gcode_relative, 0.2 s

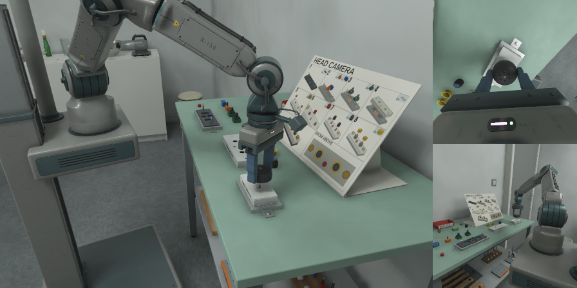R 377 -495 77, -1 0 -100, -91 -41 1, 53. Base. Camera 32 -1015 444, 37 82 -43, 91 -42 -2

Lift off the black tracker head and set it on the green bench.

G91 G1 X-2.1 Y8.6 Z-0.1 A0.0 B0.0 C-2.5 S43.0
